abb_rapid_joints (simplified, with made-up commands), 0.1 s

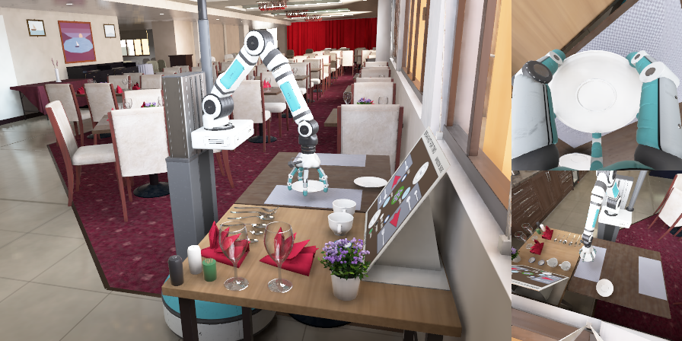R joints 16 35 118 -1 27 -105, 500 -124 64, 0 -1 -100, 0 100 -1, 140, tips 0 -82 147, 74 -24 147, 44 62 147, -45 62 147, -75 -24 147. Torso joints 674. Base. Camera 765 -1757 659, -28 91 -30, 96 28 -4
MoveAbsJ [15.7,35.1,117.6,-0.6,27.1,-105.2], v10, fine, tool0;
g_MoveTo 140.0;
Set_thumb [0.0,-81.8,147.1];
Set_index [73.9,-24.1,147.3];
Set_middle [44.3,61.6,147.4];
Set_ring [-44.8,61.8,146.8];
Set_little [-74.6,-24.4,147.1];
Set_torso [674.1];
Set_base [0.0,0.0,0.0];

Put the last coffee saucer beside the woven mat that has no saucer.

MoveAbsJ [9.3,33.1,121.4,0.1,25.4,-99.5], v400, fine, tool0;
g_MoveTo 124.7;
Set_thumb [0.0,-63.5,150.1];
Set_index [48.8,-14.7,149.3];
Set_middle [30.4,41.4,149.4];
Set_ring [-30.4,38.9,148.8];
Set_little [-48.6,-16.1,149.2];
Set_base [0.0,0.2,0.0];
